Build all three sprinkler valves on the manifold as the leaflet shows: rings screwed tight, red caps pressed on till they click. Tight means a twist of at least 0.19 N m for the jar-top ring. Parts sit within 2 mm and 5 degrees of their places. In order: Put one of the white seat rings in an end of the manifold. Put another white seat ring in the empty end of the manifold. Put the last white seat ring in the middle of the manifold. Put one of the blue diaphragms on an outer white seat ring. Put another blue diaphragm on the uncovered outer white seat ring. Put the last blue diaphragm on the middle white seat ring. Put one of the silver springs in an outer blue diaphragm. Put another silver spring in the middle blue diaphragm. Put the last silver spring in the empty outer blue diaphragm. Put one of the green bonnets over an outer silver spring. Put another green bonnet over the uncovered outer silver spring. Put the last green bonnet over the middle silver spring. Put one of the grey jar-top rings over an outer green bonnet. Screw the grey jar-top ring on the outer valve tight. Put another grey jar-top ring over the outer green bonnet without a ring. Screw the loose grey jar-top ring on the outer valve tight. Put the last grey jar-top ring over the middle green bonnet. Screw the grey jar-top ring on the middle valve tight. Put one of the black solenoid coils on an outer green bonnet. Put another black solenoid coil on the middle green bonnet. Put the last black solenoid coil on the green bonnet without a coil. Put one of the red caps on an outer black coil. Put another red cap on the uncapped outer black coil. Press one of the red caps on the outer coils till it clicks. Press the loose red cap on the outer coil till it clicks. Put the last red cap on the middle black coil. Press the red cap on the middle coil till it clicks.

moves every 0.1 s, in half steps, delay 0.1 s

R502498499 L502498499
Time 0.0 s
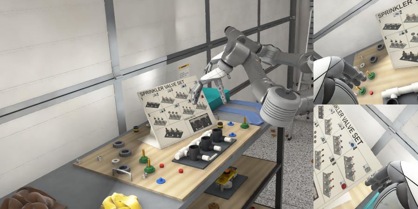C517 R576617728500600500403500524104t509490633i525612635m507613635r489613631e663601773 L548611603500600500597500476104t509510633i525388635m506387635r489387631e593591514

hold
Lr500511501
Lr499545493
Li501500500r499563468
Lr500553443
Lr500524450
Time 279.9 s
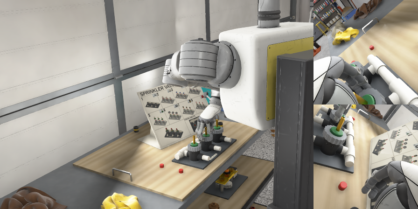C517 R574665699500600500411500455063t512512634i525590635m507591636r489544571e637576647 L546661630500600500568500573053t513484634i526416635m507415635r489453560e515575586

Lt501478496
Lt501479496m500509498
Lt500490499i499504500m500505499
Lt500501500i500501500m500501500
L500498496502498501500i500499500m500499500
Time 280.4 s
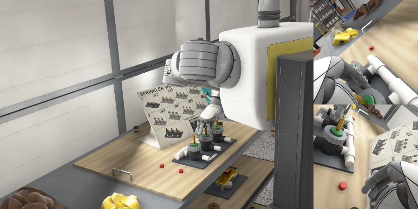C517 R574665699500600500411500455063t512512634i525590635m507591636r489544571e637576647 L546661630500600500569500573053t513485634i526415636m507415635r489453560e515575586

L500498496502496501500
L500498496500488500500t500501500i500499500m500499500
L500498496500476500500i500498500m500498500
L499498497500450500500t500502500i500496500m500497500
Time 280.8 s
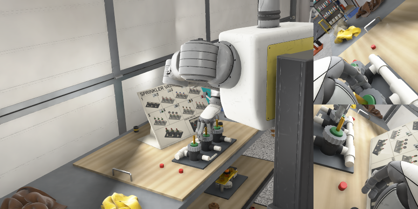C517 R574665699500600500411500455063t512512634i525590635m507591636r489544571e637576647 L546661629500600500566500575057t512487634i526414636m507414636r489453560e515575586

L499498497500422500500i500498500
L497498497501404498500i500499500
L497498497501398498500t500499500r500502505e473512491
L497498497501398498500
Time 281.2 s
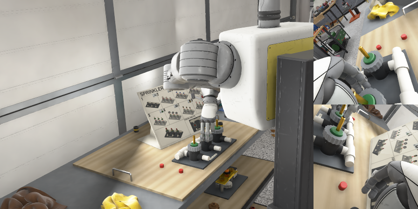C517 R574665699500600500411500455063t512512634i525590635m507591636r489544571e637576647 L546661630500600500512500599061t512489634i526411636m507411636r489453560e514579585

L497498497500398500500i499500500r500501506
L498498495501396498500r500501506e415514475
L498496495501396498500r500501505
L497496497501398498500r500502504
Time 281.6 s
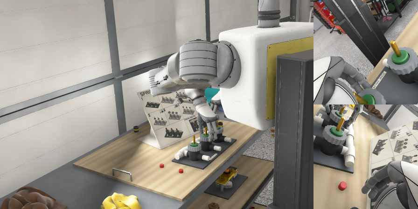C517 R574665699500600500411500455063t512512634i525590635m507591636r489544571e637576647 L546661629499600500442499581060t512488634i525411636m507411636r489455568e500581581

L497498497502398496500r500501502e401516447
L499496497503408497500
L500496496502424496500
L500496496502446496500
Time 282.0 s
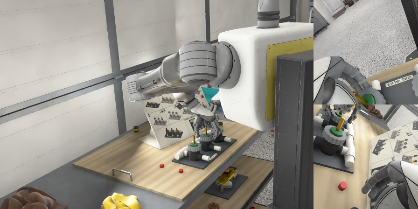C517 R573665699500600500411500455063t512512634i525590635m507591636r489544571e637576647 L546661630498600500403499526060t512488634i525411636m507411636r489457571e480583571

L500498496503464497500
L499498497503480499500
hold
hold
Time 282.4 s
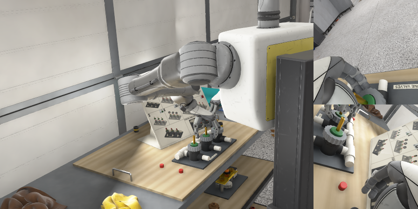C517 R574665699500600500411500455063t512512634i525590635m507591636r489544571e637576647 L546661629499600500400499503060t512488634i525411636m507411636r489457571e473584566

hold
L500498496500502500500t500498500i500502500m500502500
L500498496500506500500t501495500i500505500m500505500
L499498497500514500500m500505500
L499498497500524500500t500500499i500505500m500500499
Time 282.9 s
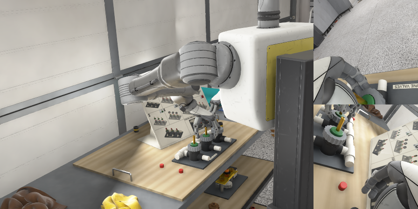C517 R574665699500600500411500455063t512512634i525590635m507591636r489544571e637576647 L546661629500600500400500506056t513486634i525414636m507413636r489457571e473584566

L499498497500546500500t500493499i500503499m500503499r500500499
L499498497500568500500t501486498i500506499m500508498r500500497e566492545
L499498497500588500500t501479497i499509499m500511498
L501498498499602502500t501480497r500500497
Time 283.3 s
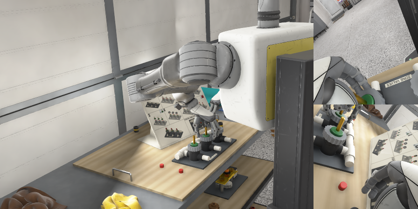C517 R574665699500600500411500455063t512512634i525590635m507591636r489544571e637576647 L546661629500600500409500542054t513484634i526414635m507413635r489457569e480584571

L502498496499608502500t501480497i499511499m499512498r500500497
L502498496501610503500t501480497r500500497e620482549
L502498496501610503500t501479497m500511498r500500497
L502498496501608503500t501479497m500510498r500499497
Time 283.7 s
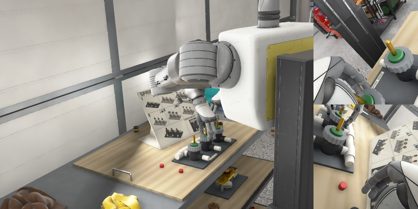C517 R574665699500600500411500455063t512512634i525590635m507591636r489544571e637576647 L546661630501600500455500590053t513484634i525416635m506415635r489457566e501581581

L502498496501608503500t501479497r500499497e576488519
L502498496500606504500t501478497i499509499r500499497
L502498494500592504500t501478497r500499498
L501498494501572503500t501479497
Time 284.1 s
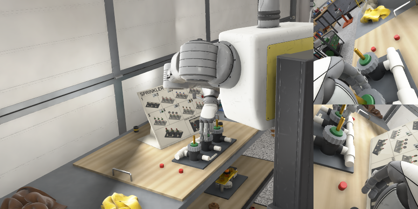C517 R574665699500600500411500455063t512512634i525590635m507591636r489544571e637576647 L546661630500600500538500592053t513484634i526416635m507415635r489455562e514578585

L501498494502550501500t501479497r500498499
L501498494500532500500t501479497
L501498494499516502500t501478497e512492503
Lt501478497
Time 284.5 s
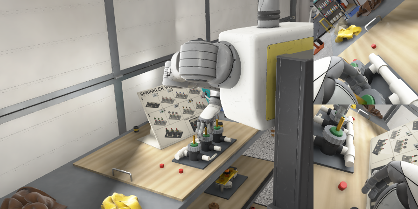C517 R573665699500600500411500455063t512512634i525590635m507591636r489544571e637576647 L546661630500600500566500576053t513485634i526416635m507415635r489453560e515577586

Lt501478496
Lt501478496
L500498496t501478496
Lt501478497
Lt501478497
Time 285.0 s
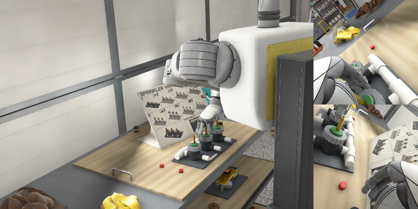C517 R574665699500600500411500455063t512512634i525590635m507591636r489544571e637576647 L546661630500600500566501575053t513485634i526416635m507415635r489453560e515575586

Lt501478497
L500498496t501478497
Lt501478496
Lt501478496
Lt501478496
Lt501480497m500509498
Lt500490499i500504499m500504499
L501498494t500501500i500499500m499500500
L501498494500498500500m500499500
L501498494500496500500
L500498496500488500500t500499500i500499500m500499500
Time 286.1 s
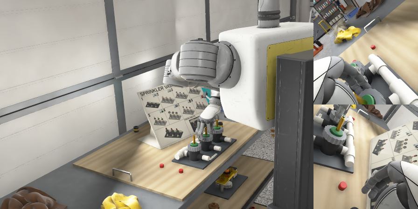C517 R574665699500600500411500455063t512512634i525590635m507591636r489544571e637576647 L546661630500600500566501575056t512487634i526415635m506414635r489453560e515576586

L500498496500476500500t500501500i500498500m500498500
L499498497502452501500t500502500i500497500m500497500
L497498497503422499500m500498500
L497498497501404498500t500501500r500501503e491514496
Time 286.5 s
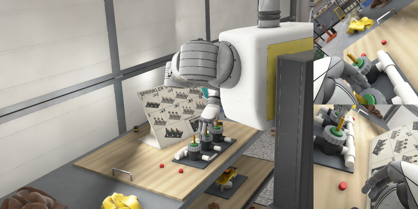C517 R574665699500600500411500455063t512512634i525590635m507591636r489544571e637576647 L546661630499600500544500590060t512488634i526412636m507411635r489453560e516577586

L497498497501398498500t500499500r500502506
L497496497500398500500r500503507
L497496497501398498500r500502507e431514479
L497498497501398498500
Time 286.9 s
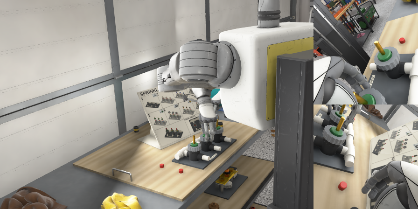C517 R574665699500600500411500455063t512512634i525590635m507591636r489544571e637576647 L546661629499600500473500596060t512488634i526412635m507411635r489456567e508580584

L497498497501398498500r500500503e407514463
L498498495502396496500
L498496495502396496500e397512445
L497496497502408496500
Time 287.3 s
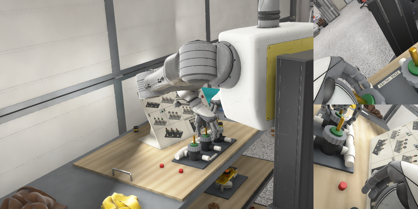C517 R574665699500600500411500455063t512512634i525590635m507591636r489544571e637576647 L546662630498600500420499560060t512488634i526412635m507411635r489456571e489582576

L499496497502426496500
L502498496502446496500
L502498496503464499500
L500498496503480499500
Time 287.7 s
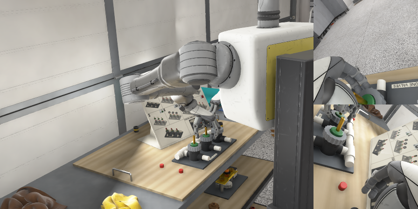C517 R574665699500600500411500455063t512512634i525590635m507591636r489544571e637576647 L546661629499600499400499506060t512488634i526412635m507411635r489456571e474583567

hold
hold
hold
hold
L499498497500502500500t501496500i500504500m500504500
